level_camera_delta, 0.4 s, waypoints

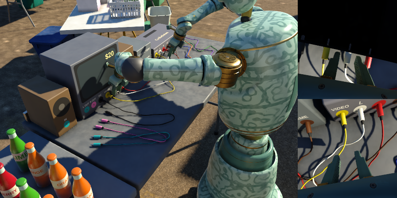R 103 725 1458, -32 93 20, 54 0 84, 32. L -197 756 1122, -29 93 23, 58 -2 81, 32. Base. Camera 804, -3 59 81, 100 4 0

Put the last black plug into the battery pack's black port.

R500500500 L508474449500495500500 B500500500
